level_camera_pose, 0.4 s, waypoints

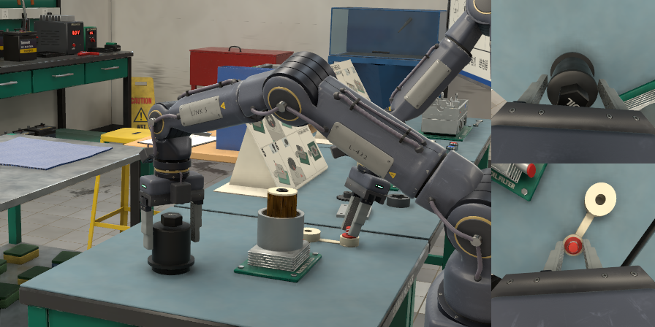R 233 477 1642, -30 95 -7, -24 0 97, 32. L -124 454 1460, 1 100 0, 84 -1 54, 86. Camera 514, 1 21 98, 100 -3 0
R558619660470595493476500597032 L469614615501600500584499554086

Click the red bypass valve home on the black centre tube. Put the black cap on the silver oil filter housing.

R558619661470595493476500597000 L469613615500600500584499554067
